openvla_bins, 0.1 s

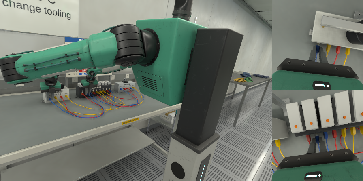R -381 22 1187, -32 80 51, 76 -11 65, 13. L -579 51 1018, -33 79 52, 75 -11 65, 13. Base. Camera 457, 11 -95 -29

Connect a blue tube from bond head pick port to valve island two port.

127 128 129 128 128 128 0 128 127 129 128 128 128 0 128 128 128
